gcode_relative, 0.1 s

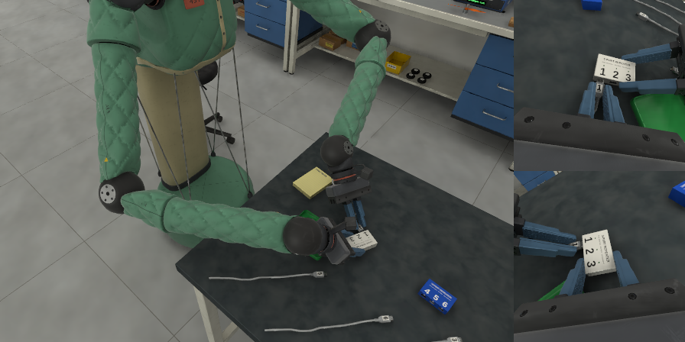R 889 -207 17, 35 70 -62, 89 -46 -1, 44. L 866 -145 20, 67 -34 -66, -45 -89 1, 13. Camera 1034 -760 824, -46 52 -72, 75 66 0

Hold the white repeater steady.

T1 G91 G1 X-0.3 Y-0.6 Z0.0 A0.0 B0.0 C0.2 S34.4
T2 G91 G1 X0.0 Y0.0 Z0.0 A0.0 B0.0 C0.0 S0.5
